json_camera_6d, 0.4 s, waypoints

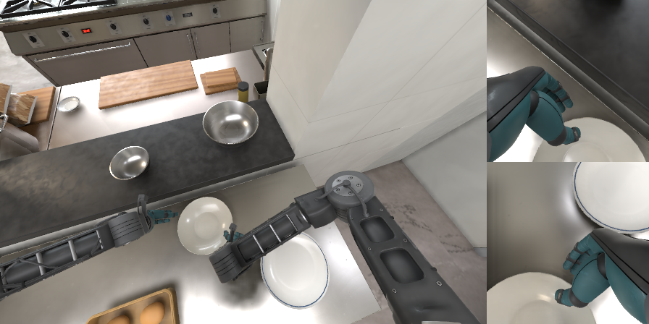R -45 284 680, -46 -4 89, 81 40 44, 35, tips 15 22 124, 21 72 125, 4 72 125, -13 72 121. L -284 205 686, 59 14 80, 81 -12 -58, 35, tips 15 -22 124, 21 -72 126, 4 -72 126, -13 -72 122. Base. Head 0 63. Camera 813, 0 -45 -89
{"right": {"position": [-0.045, 0.284, 0.680], "rotation": [0.375, -0.915, 0.150, 0.805, 0.401, 0.436], "gripper": 0.035, "thumb": [0.015, 0.022, 0.124], "index": [0.021, 0.072, 0.125], "middle": [0.004, 0.072, 0.125], "ring": [-0.013, 0.072, 0.121]}, "left": {"position": [-0.284, 0.205, 0.686], "rotation": [-0.016, -0.983, 0.181, 0.807, -0.120, -0.578], "gripper": 0.035, "thumb": [0.015, -0.022, 0.124], "index": [0.021, -0.072, 0.126], "middle": [0.004, -0.072, 0.126], "ring": [-0.013, -0.072, 0.122]}, "base": [0.000, 0.000, 0.000], "head": [-0.001, 1.101]}

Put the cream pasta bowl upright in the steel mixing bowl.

{"right": {"position": [-0.032, 0.253, 0.669], "rotation": [0.375, -0.915, 0.149, 0.806, 0.401, 0.436], "gripper": 0.036, "thumb": [0.015, 0.021, 0.124], "index": [0.021, 0.072, 0.125], "middle": [0.004, 0.072, 0.125], "ring": [-0.013, 0.072, 0.121]}, "left": {"position": [-0.284, 0.205, 0.686], "rotation": [-0.016, -0.983, 0.181, 0.807, -0.120, -0.578], "gripper": 0.035, "thumb": [0.015, -0.022, 0.124], "index": [0.021, -0.072, 0.126], "middle": [0.004, -0.072, 0.126], "ring": [-0.013, -0.072, 0.122]}, "base": [0.000, 0.000, 0.000], "head": [0.000, 1.100]}
